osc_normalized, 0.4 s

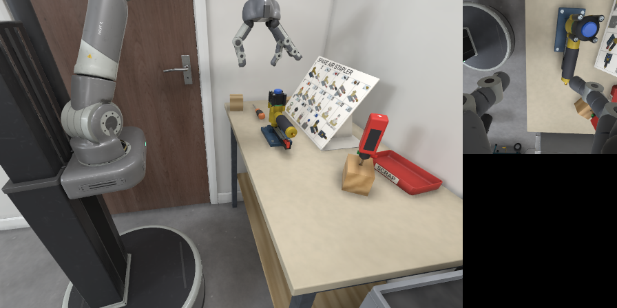R 579 69 1143, -1 0 -100, 99 -13 -1, 84, tips 0 -55 176, 30 125 157, 0 52 178, -30 123 158. Base. Camera 273 -681 1295, 22 81 -54, 96 -27 -1

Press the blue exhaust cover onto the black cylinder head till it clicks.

done
